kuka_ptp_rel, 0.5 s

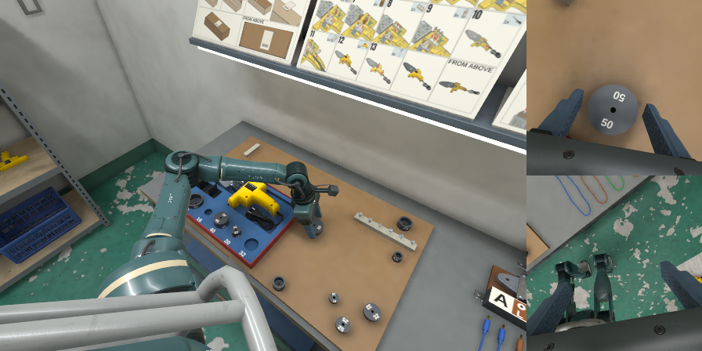R joints -16 135 41 96 -44 100 -148, 382 -292 1159, 0 0 -100, 0 -100 0, 110. L joints 91 68 -99 98 -84 63 -20, 499 326 848, 23 -26 -94, -74 -67 0, 74. Torso joints 310. Base. Camera 152 -43 1561, 30 64 -71, 89 -46 -4

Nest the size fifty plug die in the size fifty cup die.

L: GRIP(48.4)
